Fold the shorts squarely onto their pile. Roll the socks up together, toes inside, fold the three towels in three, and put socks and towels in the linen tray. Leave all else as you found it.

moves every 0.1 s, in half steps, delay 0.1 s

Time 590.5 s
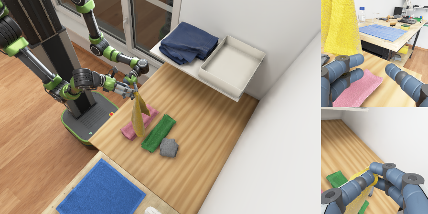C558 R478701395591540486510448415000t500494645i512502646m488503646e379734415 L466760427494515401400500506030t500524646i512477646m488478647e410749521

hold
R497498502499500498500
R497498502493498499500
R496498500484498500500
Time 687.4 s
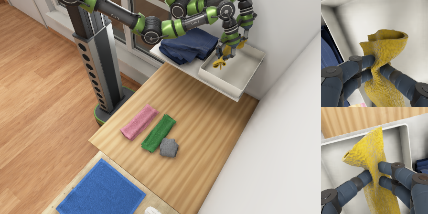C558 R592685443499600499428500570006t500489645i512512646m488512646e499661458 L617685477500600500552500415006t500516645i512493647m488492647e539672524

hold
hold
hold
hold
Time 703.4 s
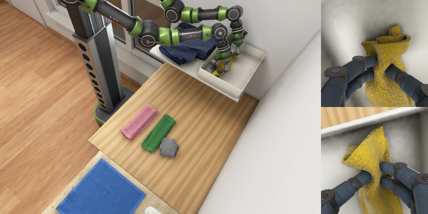C558 R594715446500600499429500570011t500486644i512515646m488513646e495668459 L618715481500600500551500414011t500523645i512496648m488494647e531682530

Lt500490497m500507497
Rt500498500i500501500m500501500 Lt500496499i500499499m500498499
Rt500485501i500514501m500514501 Lt500507500i500480500m500481500
Rt500476501i500522500m500523500 Lt500515500i500468499m500473499
R496498499t500477500i500521500m500523500 Lt500516500i500470498m500473499
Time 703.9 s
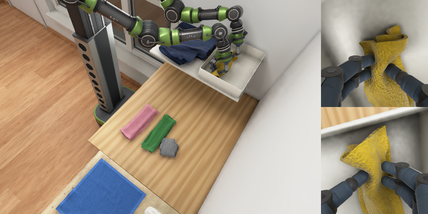C558 R594715446500600499429500570032t500475645i512525647m488523647e495668459 L618715481500600500551500414030t500528645i512482648m488481647e531682530

Rt500486500i500513500m500515500 Lt500512500i500479498m500480499
Rm500506500 Lt500505500i500491499m500490500
Rt500499500 Lt500501500
hold
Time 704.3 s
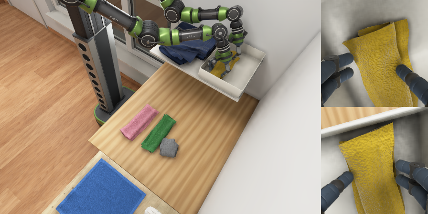C558 R594715446500600499429500570059t500461645i512537647m488537647e495668459 L618715481500600500551500414060t500539645i512462646m488462647e531682530

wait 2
R496490499 L496490499
R496480499 L496480499
R496466499 L496466499
R496456499 L496456499
R496450499 L496450499
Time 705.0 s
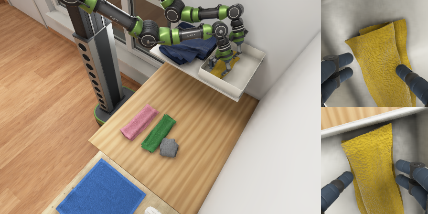C558 R594711446500600499429500570059t500461645i512537647m488537647e495668459 L618711481501600500551500414060t500539645i512462646m488462647e532681529

R496448499 L496448499
R496448499 L495448498
R496448501 L495448498
R496456501 L495454498
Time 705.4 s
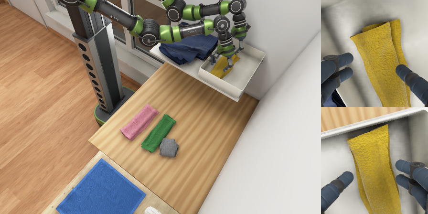C558 R594703446500600499429500570059t500461645i512537647m488537647e496666459 L617702481501600500551500414060t500539645i512462646m488462647e534679528

R496464499 L495464498
R496478499
L496488499
hold
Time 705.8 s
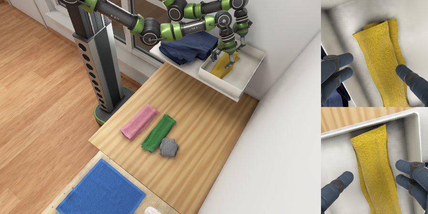C558 R594698446500600499429500570059t500461645i512537647m488537647e497665459 L617698480500600500551500414060t500539645i512462646m488462647e535678528

L497496499
hold
hold
R494490500t500502500i500498500m500498500 L494490500t500498500i500501500m500502500
R487482500t500506499i500496499m500495499 L487482500t500494499i500504500m500504499
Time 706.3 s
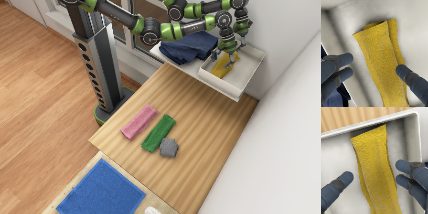C558 R594698446500600499429500570059t500461645i512537647m488537647e497665459 L617698480500600500551500414060t500539645i512462646m488462647e535678528

R482470502t500502500i500499500m500498500 L484470501t500498500i500501500m500502500
R477462506 L480462503t500495500i500504500m500504500
R475456507i500501500 L478456503t500501500i500500501m500500501
R475456507m500501500 L478456503t500501500
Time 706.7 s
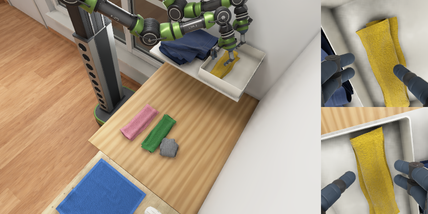C558 R591693447500600499429501570054t500464645i512536647m488535647e496666460 L615692481501600500551500414052t500534645i512465646m488466647e535677527

R479462505 L480460503i500499500m500499500
R482470504 L484468501
R488480502
L492490501
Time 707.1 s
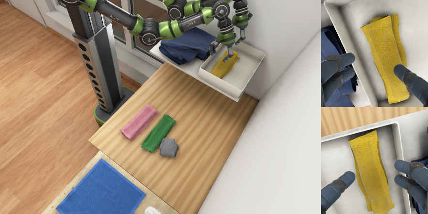C558 R588687448500600499429501570055t500464645i512536646m488536647e496666460 L613687481501600500551500414055t500536645i512465647m488465647e536677527

hold
hold
hold
B500497499
B499488495
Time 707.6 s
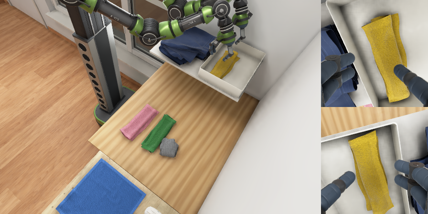C558 R588687448500600499429500570055t500464645i512536646m488536647e496666460 L612687481500600500551500414055t500536645i512464647m488465647e536677526

B498475490
B497463485
B497453480
R486498486 B496445476
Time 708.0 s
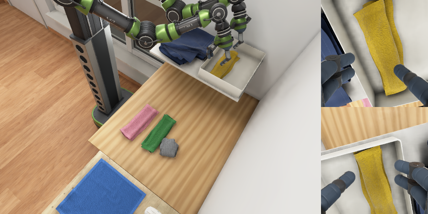C558 R580687433499600499431501573055t500464645i512536646m488536647e484667444 L605687466500600499548499412055t500536645i512464647m488465647e527677509

B495439475
B495437474
B495439475
B495443476
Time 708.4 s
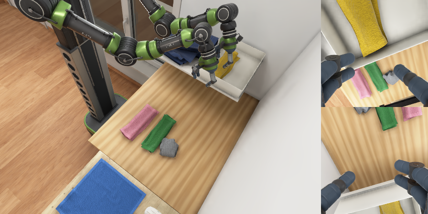C558 R555687397500600499437500578055t500464645i512536646m488536647e463666418 L583686428501600500541500409055t500536645i512464647m488465647e511677479

B496449478
B497458482
B498469487
B499481491
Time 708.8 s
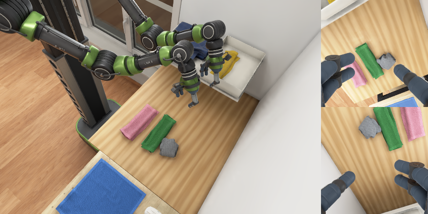C558 R535687372500600500442500581055t500464645i512536646m488536647e447666400 L565686401501600500536500407055t500536645i512464647m488465647e498677459

B500492496
hold
L506500510
hold
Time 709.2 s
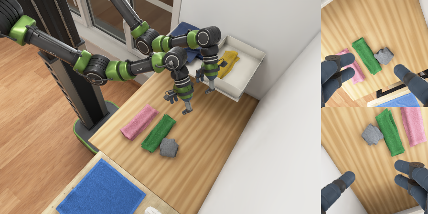C558 R533687369500600499443500582055t500464645i512536646m488536647e445666399 L563687398500600500535500406055t500536645i512464647m488465647e496677457

hold
hold
hold
hold
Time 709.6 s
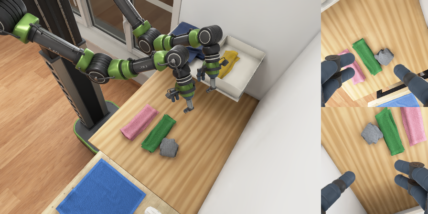C558 R533687369499600499443500582055t500464645i512536646m488536647e445666398 L563687398500600500534500406055t500536645i512464647m488465647e496677456

hold
hold
hold
hold
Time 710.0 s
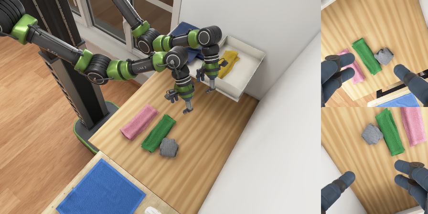C558 R533687369499600499443500582055t500464645i512536646m488536647e445666399 L563687398500600500534500406055t500536645i512464647m488465647e496677457

hold
R485512502 L485510502m500501500
R475528505500498500500t500504500i500497500m500497500 L474528508500498500500t500496500i500503500m500503500
R463550512t500502500 L461550516500496500500t500498500m500502500
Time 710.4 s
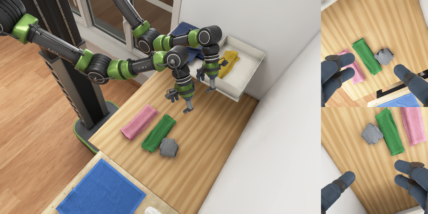C558 R532688370499600499443500582055t500464645i512536646m488536647e444668399 L563688398500600500535500406055t500536645i512464647m488465647e495678457

R453566518500496500500t500503500i500498500 L450566522t500497500m500503500
R445576520500496500500t500500501i500499500m500499500 L442576524500494500500t500500501i500501500m500501500
R442580519500496500500t500499500 L439580526
R442582519500496500500t500499500 L438582524500494500500t500501500
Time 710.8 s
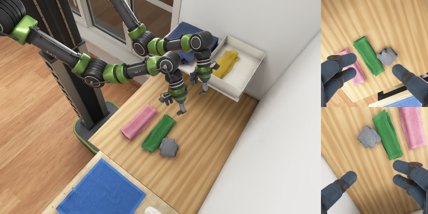C558 R525699372499600499441500581050t500466646i512534646m488533647e435679401 L555699401500600500537500407050t500534646i512467647m488467647e486688463

R444584518500494500500 L438584524500494500500
R444584518 L440582523
R444582518500496500500 L441582525500494500500
R442582519500496500500 L439582526
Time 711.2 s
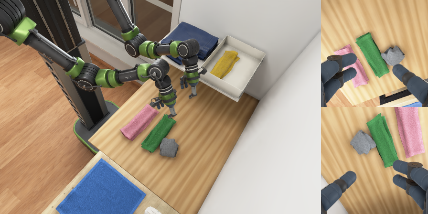C558 R516713375499600499439501579051t500465646i512534646m488533647e424689403 L545713405500600500540499408051t500535645i512467647m488467647e474696470

R442582519500496500500 L439582526500494500500
R442582519500494500500 L438582524
R442582519 L438584524500494500500
R443582521500496500500 L441582525500494500500
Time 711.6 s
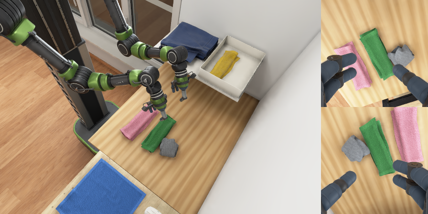C558 R506729379499600499436501577051t500465646i512534646m488533647e412696406 L534729410500600500543499410051t500535645i512467647m488467647e463702477

R445584520500496500500 L441582525500494500500
R445582520502494499500 L441582525
R445582520 L439584526500496500500
R442582519500496500500 L439584526500494500500
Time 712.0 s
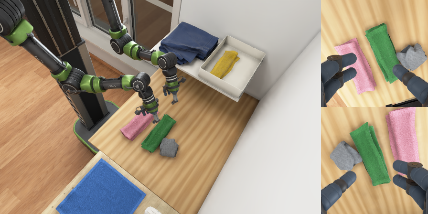C558 R498741382500600499435500576051t500465646i512534646m488533647e401701408 L526741413500600500545500411051t500535645i512467647m488467647e452706485

R442582519500496500500 L439584526500494500500
R444582518500496500500 L441582525500494500500
R445582520500494500500 L441582525500494500500
R445584520 L441582525
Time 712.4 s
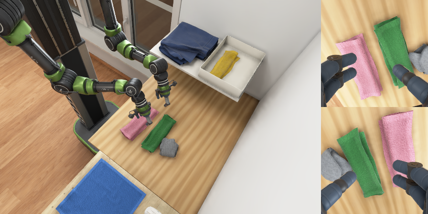C558 R489755385500600499433500574051t500465646i512534646m488533647e390705409 L516755417500600500549500413051t500535645i512467647m488467647e443707493

R445584520500496500500 L441584525500496500500
R445582520500496500500 L442584527500494500500
R445582520500494500500 L441584525499494498500
R445582520 L439582526499494498500
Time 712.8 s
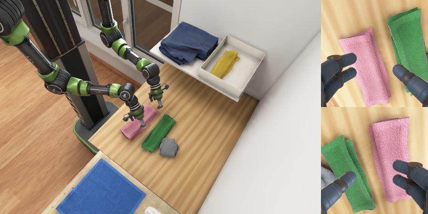C558 R479771388499600499431500572051t500465646i512534646m488533647e381706411 L505771422500600500552500414051t500535645i512467647m488467647e437707500

R445580520500496500500 L441580525
R452570516500496500500 L448568523
R461554513 L462554517498498501500
R477532508 L476532511
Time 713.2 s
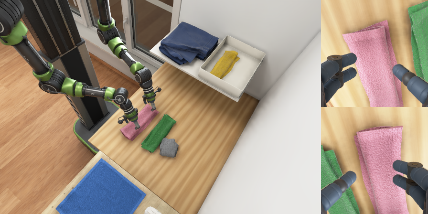C558 R472783391499600499429500570051t500465646i512534646m488533647e375707412 L497782425501600500553499415051t500535645i512467647m488467647e433707505

hold
hold
hold
hold
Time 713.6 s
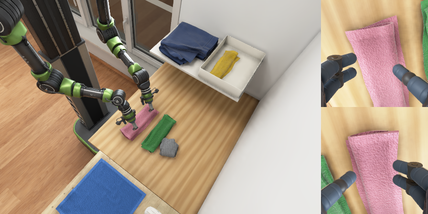C558 R470786391499600499429500570051t500465646i512534646m488533647e374707412 L495786426500600499553499415051t500535645i512467647m488467647e432706505

hold
hold
hold
R499500503 L500498500
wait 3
R498506501t500502500i500497500m500498500 L498506501m500501500
R500512500t500504500i500498500m500497500 L500514500t500496499i500503499m500503499
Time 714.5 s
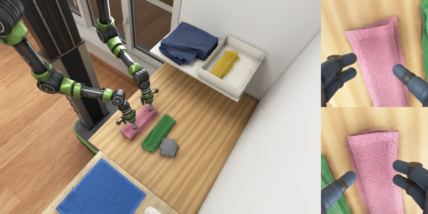C558 R470786392499600499429500570051t500465646i512534646m488533647e375707412 L495786426500600499553499415051t500535645i512467647m488467647e432706505

R500522500t500502500i500498500m500498500 L500524500t500498500i500502500m500502500
R500530500t500503500i500498500m500497500 L502530499t500497500i500503500m500503500
R498536501t500499500i500499500m500499500 L504536500t500500501i500500501m500500501
R498538501t500499500 L504538500502500499500m500499500
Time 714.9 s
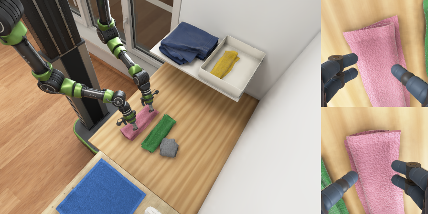C558 R470790392499600499429500570046t500468646i512531646m488531647e376707412 L495790426500600499553499415046t500532645i512469646m488470647e434707504

R498538501t500499500m500501500 L503538498m500499500
R500538500 L502538499
R498540501 L500538500500498500500
R498538501 L500538500
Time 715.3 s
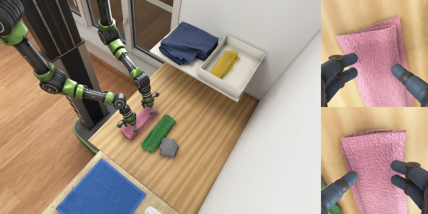C558 R470797392499600499429500570046t500467646i512531646m488531647e379707411 L496796425500600500553500416047t500533646i512468647m488469647e436707501

R498532501 L500532500
R498524501 L500524500
R498514501 L498514501
hold
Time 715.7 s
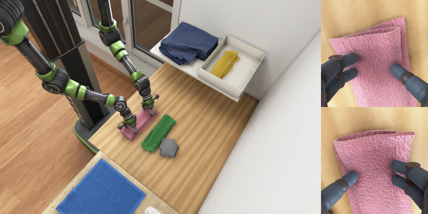C558 R470802392499600499429500570046t500467646i512531646m488531647e382706411 L497802425500600500554500416047t500532646i512468647m488469647e437707499

hold
hold
Rt500504500i500496500m500496500 Lt500495500i500505500m500504500
Rt500505500i500495500m500495500 Lt500494500i500506500m500505500
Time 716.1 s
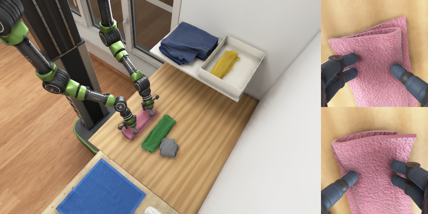C558 R470802392499600499429500570046t500468646i512531646m488531647e382706411 L496802425500600500554500416046t500532646i512469647m488469647e437707499

Rt500505500m500495500 Lm500505500
Rt500505500i500495500m500495500 Lt500494500i500506500m500505500
Rt500505500i500495500m500495500 Lt500494500i500506500m500505500
Rt500505500m500495500 Lt500494500i500506500m500505500
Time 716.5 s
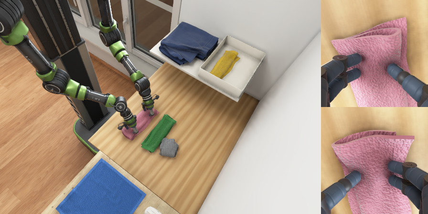C558 R470802392499600499429500570035t500473646i512526646m488526647e382706411 L496802425500600500554500416033t500525646i512475647m488475647e437707499

Rt500505500i500495500m500495500 Lt500494500i500506500m500505500
R497502499t500505500i500495500m500495500 Lt500494500i500506500m500505500
Rt500505500i500495500m500495500 Lt500493500i500506500m500505500
Rt500506500i500495500m500494500 Lt500493500i500506500m500506500
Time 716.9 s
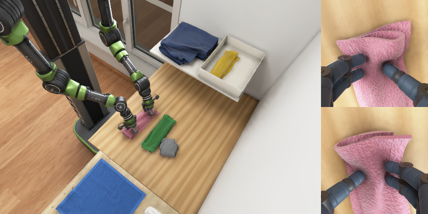C558 R470802392499600499429500570026t500478646i512521647m488521647e382706411 L496802425500600500554500416022t500519646i512481647m488480647e437707499

Rt500505500i500495500m500494500 Lt500493499i500507499
Rt500506500i500495500m500494500 Lt500493499i500507499m500506499
Rt500506500i500494500m500494500 Lt500493499i500507499m500506499
R497502499500500500500t500506499m500493499 Lt500493499m500506499
